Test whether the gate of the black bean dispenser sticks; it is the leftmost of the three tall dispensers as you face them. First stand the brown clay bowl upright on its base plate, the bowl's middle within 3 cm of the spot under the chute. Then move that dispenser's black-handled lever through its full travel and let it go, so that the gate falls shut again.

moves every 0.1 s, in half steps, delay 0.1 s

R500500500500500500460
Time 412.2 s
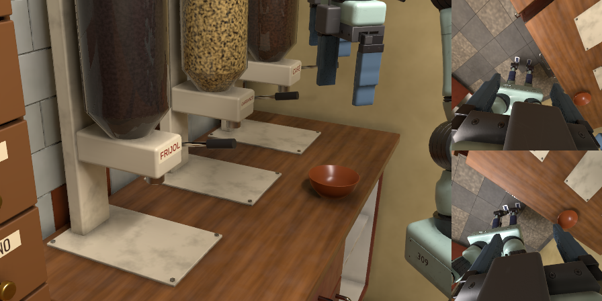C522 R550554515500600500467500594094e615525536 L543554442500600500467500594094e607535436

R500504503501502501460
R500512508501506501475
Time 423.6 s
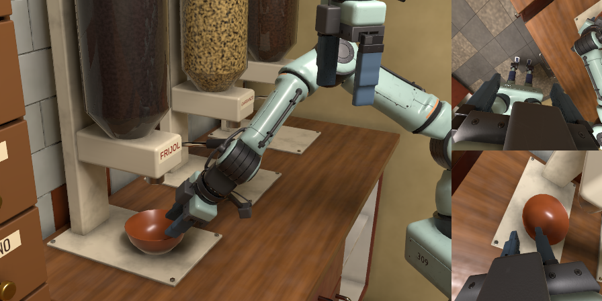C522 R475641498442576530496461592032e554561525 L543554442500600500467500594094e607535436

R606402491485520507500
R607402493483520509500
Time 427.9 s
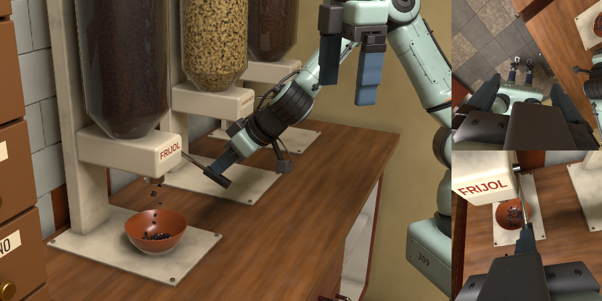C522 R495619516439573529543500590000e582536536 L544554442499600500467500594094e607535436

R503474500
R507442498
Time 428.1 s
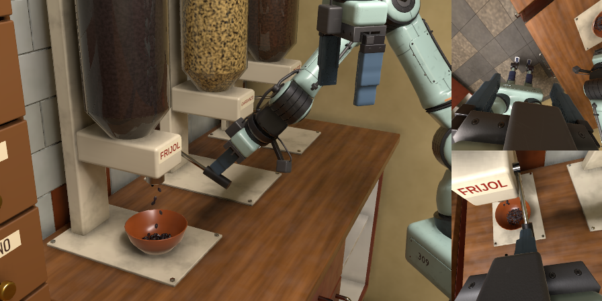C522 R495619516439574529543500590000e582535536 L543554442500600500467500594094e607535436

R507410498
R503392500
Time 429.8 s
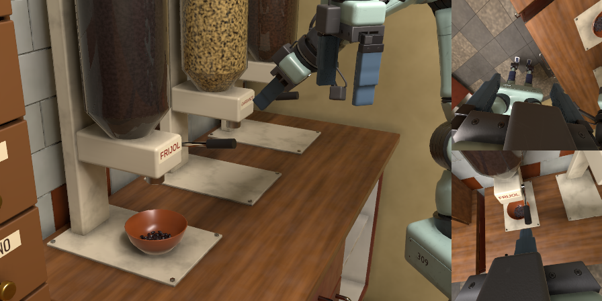C522 R516579507440574529543500590000e612524533 L543554442500600500467500594094e607535436

R500500500500500500540
R500500500500500500540
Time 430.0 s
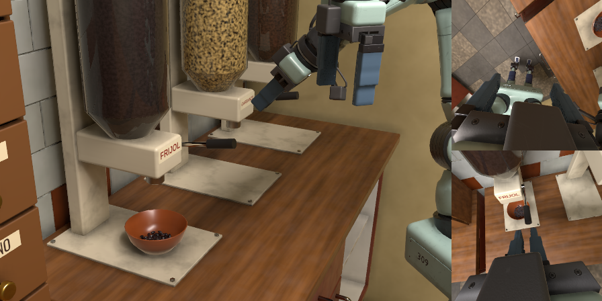C522 R516579507440574529543500590031e612524533 L543554442500600500467500594094e607535436

R500500500500500500540
R500500500500500500524
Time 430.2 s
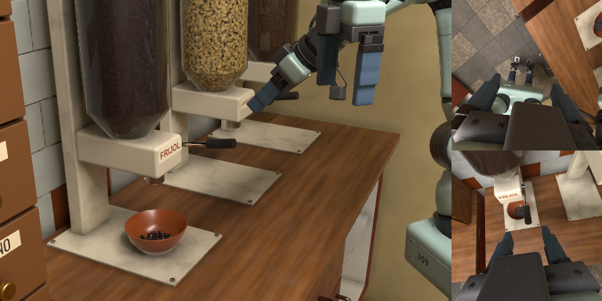C522 R516579507440574529543500590070e612524533 L543554442500600500467500594094e606535436

hold
hold
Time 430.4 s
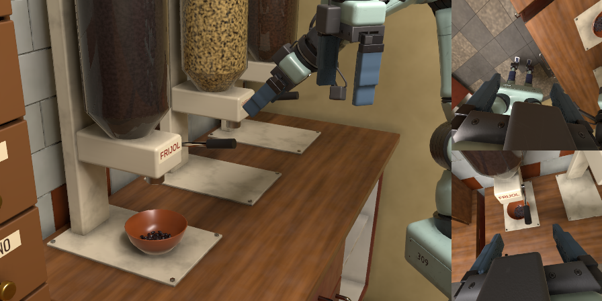C522 R516579507440574529543500590094e612524533 L543554442500600500467500594094e606535436

hold
hold
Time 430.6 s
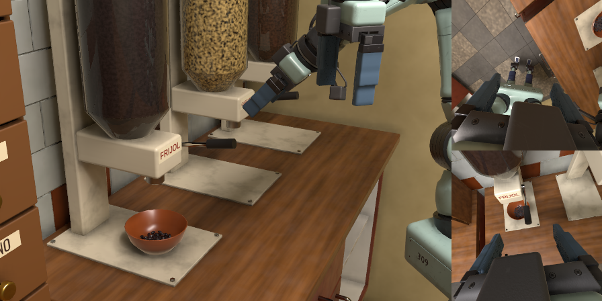C522 R516579507440574529543500590094e612524533 L543554442500600500467500594094e606535436

hold
hold
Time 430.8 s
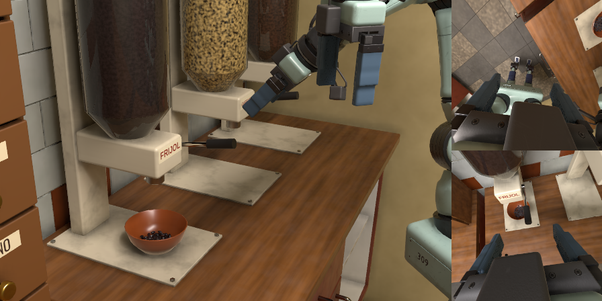C522 R516579507440574529543500590094e612524533 L543554442500600500467500594094e606535436

hold
hold
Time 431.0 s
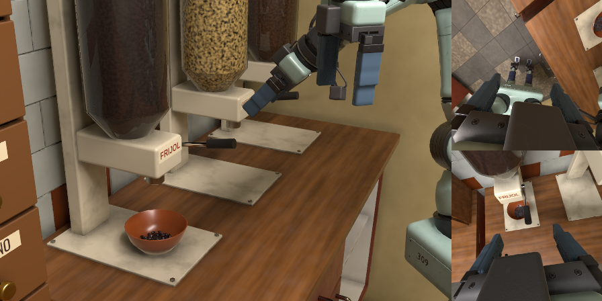C522 R516579507440574529543500590094e612524533 L543554442500600500467500594094e607535436

hold
hold
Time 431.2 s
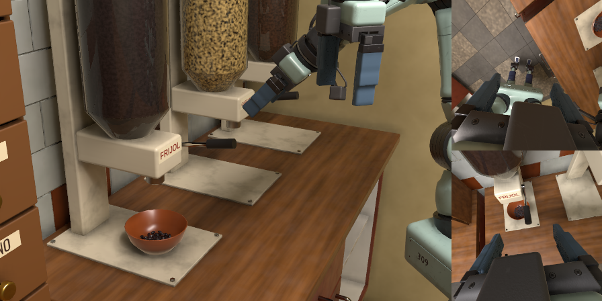C522 R516579507440574529543500590094e612524533 L543554442500600500467500594094e607535436

done
